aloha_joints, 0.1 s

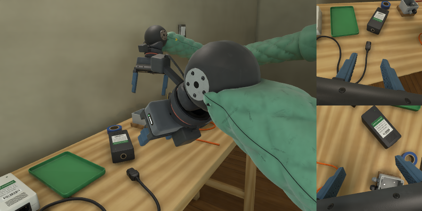R joints 61 65 -49 109 -90 82 -33, 763 -383 175, 25 36 -90, 93 -35 11, 102. L joints 53 32 -44 113 -112 71 -8, 782 0 170, 34 -69 -64, -92 -39 -7, 49. Torso joints 578. Camera 817 394 354, -10 -95 -29, -99 13 -7
[0.921, 0.564, -0.769, 1.971, -1.948, 1.236, -0.137, 0.45, 1.062, 1.139, -0.850, 1.897, -1.563, 1.434, -0.568, 0.93, 0.578]

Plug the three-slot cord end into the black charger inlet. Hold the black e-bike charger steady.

[0.954, 0.493, -0.825, 1.888, -1.982, 1.267, -0.116, 0.45, 1.110, 0.992, -0.890, 1.770, -1.551, 1.524, -0.718, 0.93, 0.578]
